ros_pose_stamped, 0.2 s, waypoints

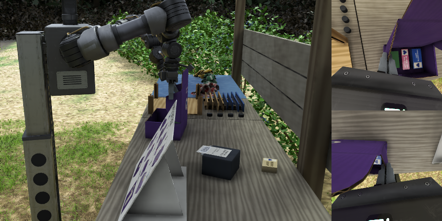R 466 -114 209, -1 0 -100, -16 -99 0, 2. L 561 127 183, 41 -35 -84, -64 -77 0, 2. Base. Camera 68 -1573 562, 24 93 -27, 97 -25 1
right_pose: {position: {x: 0.4656, y: -0.1143, z: 0.2091}, orientation: {x: -0.997, y: 0.083, z: 0.005, w: 0.000}}
right_gripper: {position: 0.0019}
left_pose: {position: {x: 0.5605, y: 0.1272, z: 0.1830}, orientation: {x: 0.901, y: -0.328, z: 0.265, w: 0.098}}
left_gripper: {position: 0.0022}
base: {forward: 0.0000, left: 0.0000, turn_left: 0.000}

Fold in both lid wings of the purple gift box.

right_pose: {position: {x: 0.4690, y: -0.1036, z: 0.2091}, orientation: {x: -0.979, y: 0.203, z: 0.007, w: 0.000}}
right_gripper: {position: 0.0000}
left_pose: {position: {x: 0.5536, y: 0.1125, z: 0.1819}, orientation: {x: 0.933, y: -0.223, z: 0.275, w: 0.064}}
left_gripper: {position: 0.0005}
base: {forward: -0.0001, left: 0.0000, turn_left: 0.000}
